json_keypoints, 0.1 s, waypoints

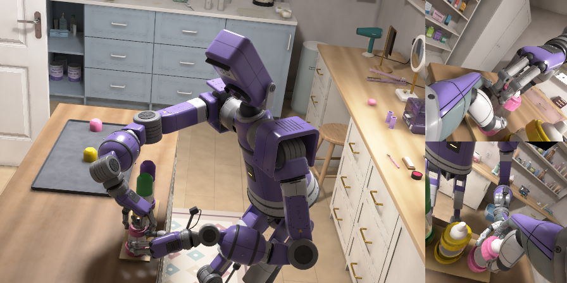R 506 85 101, 1 0 -100, -74 67 -1, 49, tips 15 14 124, 24 79 126, 6 78 125, -10 40 65. L 504 89 57, 47 -83 -31, -87 -49 0, 49, tips 15 -14 124, 24 -78 125, 6 -78 125, -10 -43 56. Base. Camera 1104 1381 1155, -48 -75 -46, -86 49 10
{"right": {"points": [505.3, 85.5, 220.7, 531.5, 61.7, 100.9, 480.5, 108.3, 100.4], "thumb": [14.6, 14.3, 124.5], "index": [23.6, 78.7, 125.5], "middle": [6.3, 78.1, 125.1], "ring": [-9.8, 40.2, 65.0]}, "left": {"points": [447.4, 188.0, 94.1, 473.5, 71.6, 57.3, 533.6, 105.6, 57.1], "thumb": [15.4, -13.9, 124.0], "index": [24.1, -77.8, 125.2], "middle": [6.2, -78.0, 125.2], "ring": [-9.8, -43.4, 55.7]}, "base": [0.0, 0.0, 0.000]}

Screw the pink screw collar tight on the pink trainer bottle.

{"right": {"points": [505.2, 83.8, 220.6, 506.3, 57.0, 100.7, 504.1, 109.7, 100.5], "thumb": [16.4, 35.5, 121.2], "index": [22.8, 67.0, 123.5], "middle": [6.3, 66.7, 122.8], "ring": [-9.8, 40.2, 60.8]}, "left": {"points": [446.8, 188.3, 93.4, 479.3, 75.3, 56.9, 527.3, 102.7, 56.8], "thumb": [17.4, -49.9, 114.1], "index": [21.7, -58.5, 121.4], "middle": [5.5, -59.7, 119.2], "ring": [-9.8, -43.5, 55.7]}, "base": [-0.2, -0.5, 0.000]}
